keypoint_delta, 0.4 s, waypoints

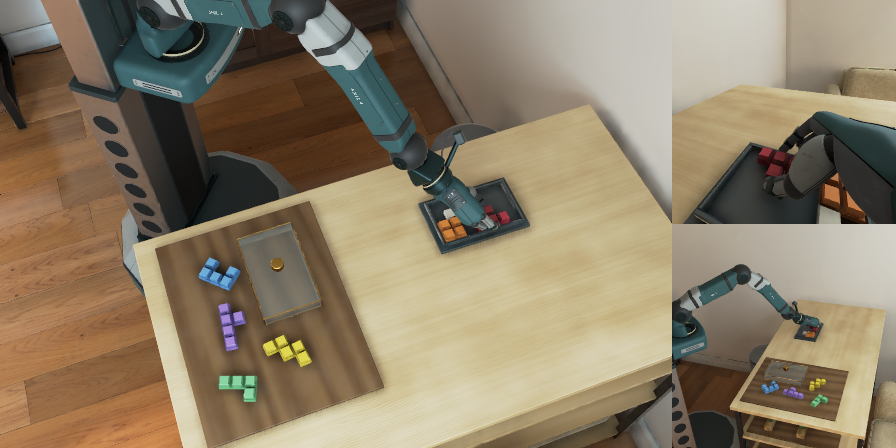R 289 1340 821, 61 76 21, 33 0 -94, 25, tips 15 17 124, 16 71 125, 7 44 69. Base. Camera 1372, -2 86 51, 100 2 0

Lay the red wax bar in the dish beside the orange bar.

R500502500499500505501500496t500498500i499506500m500500500 B501500499
